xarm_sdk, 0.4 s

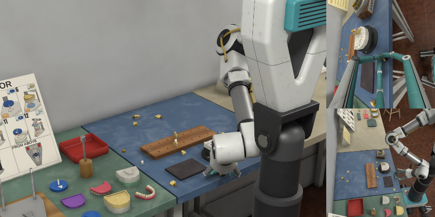R 293 -68 15, 58 -46 -67, -53 41 -74, 2, tips 0 -1 197, 10 4 199, -10 2 199. Base. Camera -753 878 869, 74 -52 -42, -58 -82 -1
arm.set_servo_cartesian([293.4, -67.9, 15.3, -132.1, -0.2, -128.1])
arm.set_gripper_position(9)
arm.move_thumb(0.0, -1.1, 197.3)
arm.move_index(9.7, 4.0, 199.0)
arm.move_middle(-10.2, 1.8, 199.0)
base.move(0.0, 0.0, 0.0)

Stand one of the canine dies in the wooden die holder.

arm.set_servo_cartesian([293.3, -67.8, 24.7, -132.2, -0.2, -128.2])
arm.set_gripper_position(0)
arm.move_thumb(0.0, 3.1, 196.2)
arm.move_index(-1.5, -0.5, 195.0)
arm.move_middle(3.0, -2.0, 194.6)
base.move(0.0, -0.1, 0.0)
